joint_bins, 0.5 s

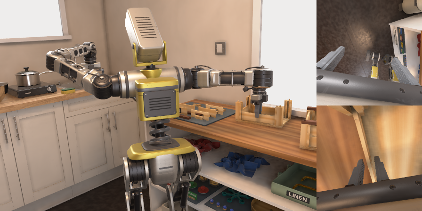R joints 88 134 -96 108 -91 82 -64, 107 -591 55, 0 0 -100, 62 -79 0, 25. L joints 125 49 -110 89 -68 98 -143, 463 275 251, 0 0 -100, 0 -100 0, 110. Torso joints 343. Base. Camera -1210 226 509, 95 -19 -25, -21 -98 -6

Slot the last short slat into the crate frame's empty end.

121 131 151 130 138 143 127 57 128 128 128 128 128 128 128 255 128 128 128 128
